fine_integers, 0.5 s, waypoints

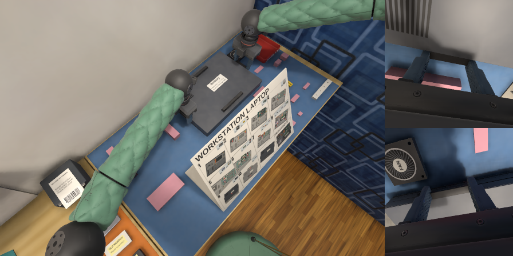R 726 -632 42, 0 1 -100, -100 0 0, 59. L 727 -261 42, 0 0 -100, -100 0 0, 59. Base. Camera 401 -8 793, 31 -29 -90, -71 -70 -2
72612,-63210,4215,-22115,22199,115,5930,72722,-26056,4152,22178,-22243,-101,5930,0,0,0

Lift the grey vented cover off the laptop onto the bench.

72402,-63826,5123,-22065,22308,23,4754,72619,-26573,5131,22223,-22194,49,4700,-10,-54,-34
